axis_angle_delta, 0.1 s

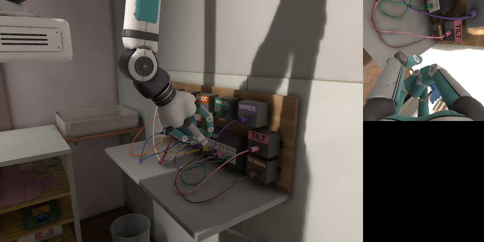R 451 -140 212, 66 1 -76, 25 -95 20, 23, tips 0 -18 147, -20 6 98, 12 17 147, -12 17 147, 9 4 129. Base. Camera 69 -670 415, 51 83 -24, 85 -53 -2

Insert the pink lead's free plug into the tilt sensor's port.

done
